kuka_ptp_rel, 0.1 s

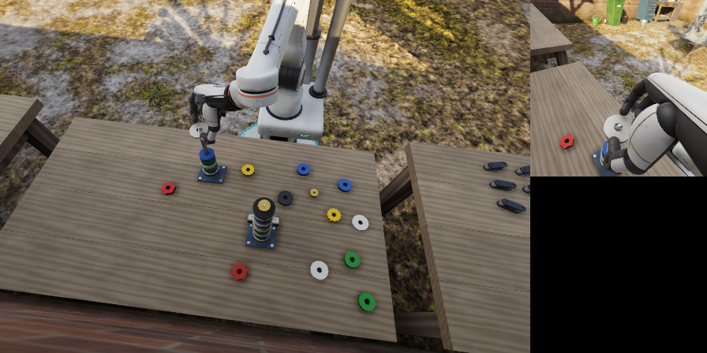R joints 10 -1 104 -78 112 112, 457 -254 261, 24 -35 -91, -83 -56 0, 30, tips 23 32 158, 23 101 157, 9 64 89, -14 61 79, -31 60 72. Torso joints 357. Base. Camera 922 -24 853, -49 -2 -87, -11 99 4

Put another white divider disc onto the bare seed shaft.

PTP_REL {A1 0.01, A2 0.43, A3 1.81, A4 1.17, A5 -2.39, A6 2.65}
GRIP(14.7)
